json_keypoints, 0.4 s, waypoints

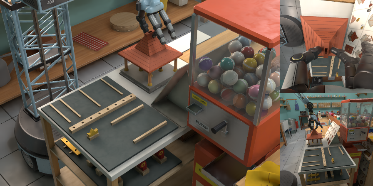R 661 128 1080, 6 0 -100, 100 -2 7, 27, tips 0 -27 176, 30 111 167, 0 23 178, -30 112 167. Camera 1872 -1013 2041, -59 52 -62, 68 74 -2
{"arm": {"points": [653.5, 128.5, 1199.3, 638.0, 128.5, 1078.0, 684.6, 127.4, 1081.0], "thumb": [0.0, -26.6, 175.8], "index": [30.3, 111.5, 166.9], "middle": [0.0, 23.4, 178.3], "ring": [-30.3, 111.6, 167.1]}}

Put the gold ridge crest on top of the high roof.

{"arm": {"points": [656.4, 120.2, 1228.9, 639.6, 120.2, 1107.6, 688.7, 119.1, 1110.8], "thumb": [0.0, -27.0, 175.8], "index": [30.3, 124.6, 156.9], "middle": [0.0, 24.4, 178.2], "ring": [-30.3, 124.0, 157.2]}}
